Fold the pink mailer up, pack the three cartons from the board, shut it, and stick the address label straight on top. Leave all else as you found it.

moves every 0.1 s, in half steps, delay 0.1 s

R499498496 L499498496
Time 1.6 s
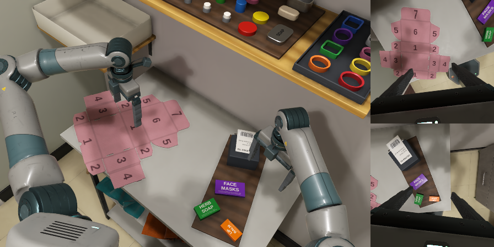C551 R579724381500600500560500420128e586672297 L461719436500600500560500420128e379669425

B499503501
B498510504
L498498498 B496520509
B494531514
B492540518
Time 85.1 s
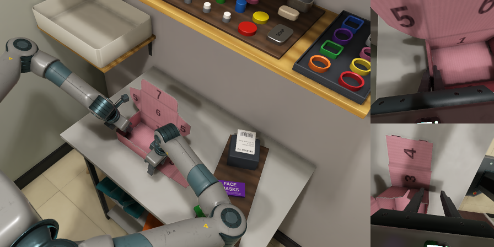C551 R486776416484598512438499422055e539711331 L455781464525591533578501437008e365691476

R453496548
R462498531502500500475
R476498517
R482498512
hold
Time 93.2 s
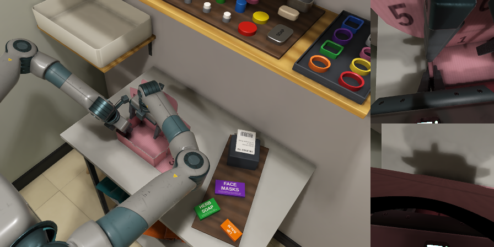C551 R472769459486598517577521440124e515703371 L455782464525591534578502437009e365692476

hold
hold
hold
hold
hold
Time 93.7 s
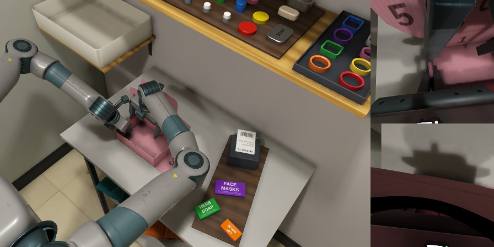C551 R472769459486598517577521440124e515703371 L455782464525591534578502437009e365692476

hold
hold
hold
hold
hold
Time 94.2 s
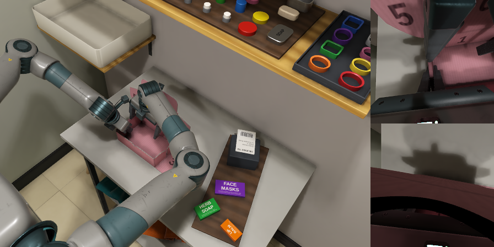C551 R472769459487598517577521440124e515703371 L455782464525591534578502437009e365692476

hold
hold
L494504499501500504490
L490496499
L490494499
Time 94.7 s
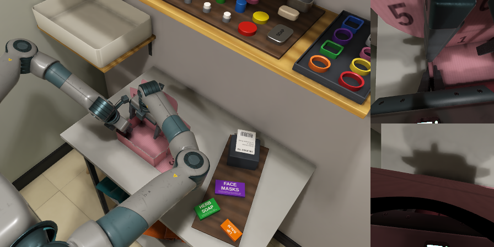C551 R472769459486598517577521440125e515703371 L455782464525591534578502437009e365692476

L490494499503500504510
L492494499503500506506
hold
hold
R505536491 L500502502500500502500
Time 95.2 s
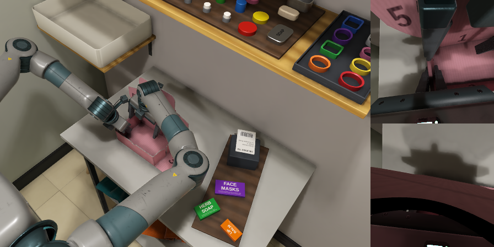C551 R471769460486598517577521440125e515703371 L453781464524591535578504437015e365691476

R505502491
R505466491
R503460494
R501464496
hold
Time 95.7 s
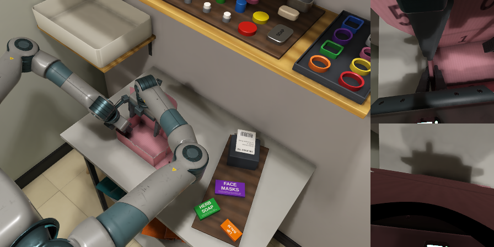C551 R472765459492599512578514439125e514699373 L453781465523591534578504437015e366691476

hold
hold
R500500498
hold
hold
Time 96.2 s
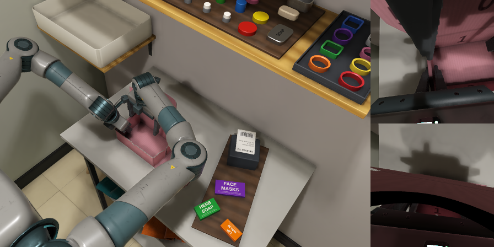C551 R472764459494599511578512439125e513697374 L453781465523591535578504437015e366691476

L498502498
hold
hold
hold
hold
R504478470500516500500 L504490499
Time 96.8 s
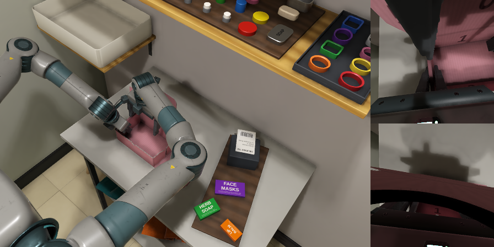C551 R472764459494599511578512439125e513697374 L453782465523591535578504437015e365691476

R509460443498532500500 L506482499
R524456420496544501500 L506482499
R538472410496546501500 L502488496500500500485
R550490410496548503500
R556498410496548501500
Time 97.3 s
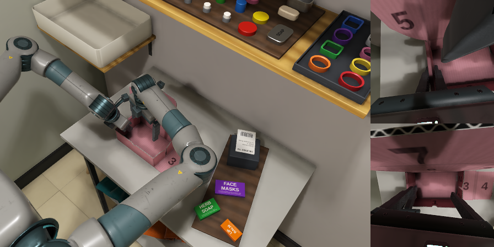C551 R475758448496599511563511423125e521694367 L454779465524591534578504437010e366690476

R558504411494548503500
R558504411494548501475
R558504411494548501500
R558504411496546501500
R559508415496546501500
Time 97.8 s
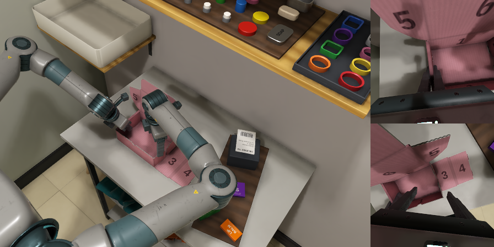C551 R488758429499600509531509405100e533694350 L454779465525591534577502437009e365690476

R561512417496546501500
R566518424494548501500
R572524429494548501500
R575530433494548501500 L500490500
R575532435496548501500 L500480500
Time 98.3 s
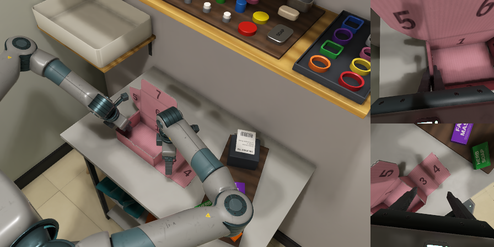C551 R501761412500600506496506400100e541696333 L454779465525591534578502437009e365690476

R575532437496546501500 L500478500
R575534437496546501500e517508428
R566546444496546501500
R554560455496548501500 L498498498
R532578472496548501500
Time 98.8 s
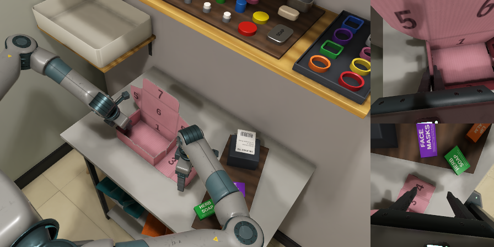C551 R518769399500600503462503408100e545699316 L454776465523591535577504437009e366688476

R512586487496546499500
R500564498496532499500
hold
hold
hold
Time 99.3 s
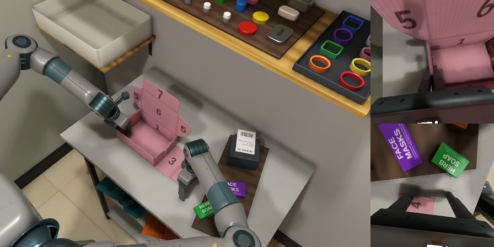C551 R522784395500600499437499422100e545706314 L454776465523591534578504437009e365688476

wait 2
R498498500
L498496500
R496496499
hold
L498496500
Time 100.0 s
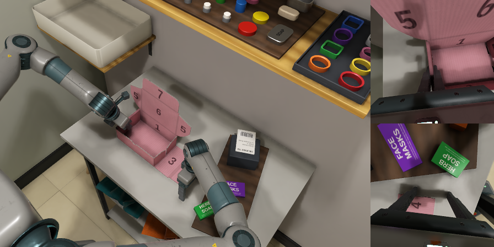C551 R522784395500600500437500422100e545706314 L454776465523591535578504437009e365688476

R498498500
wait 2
L498498498499500496500
R496498499 L498498498497500492500
R489498507
R480498512
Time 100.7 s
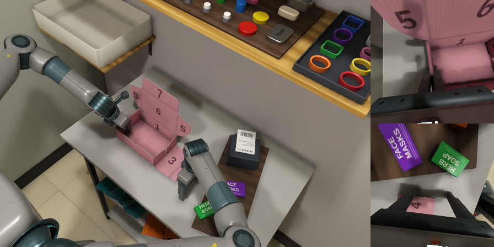C551 R522784396500600500437500422100e545706314 L454776465525591534578503437009e364688476

R482492512502500500500
R487484508 L498500500
R489468507502500500500 L500512498
R487456508 L501524496
R480448512 L501524496
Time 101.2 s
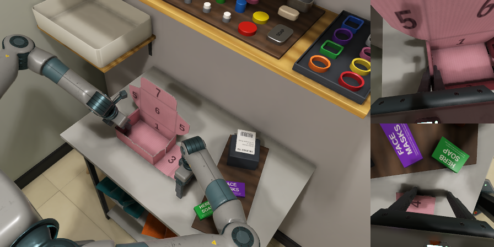C551 R519782398500600500436500423100e544706316 L454777465526591534578501437009e363689476

R476448517 L501514496
R469456524
R462474527 L502504496500502498500
R458506531
R455536535
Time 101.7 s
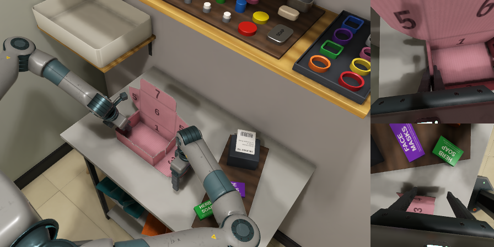C551 R515772401500600500436501423100e544702321 L454779465526591533578501437009e363690476

R453560534
R453562534498496502500
R464518530498484502500
R473466523500472500500
R475426525500460500500
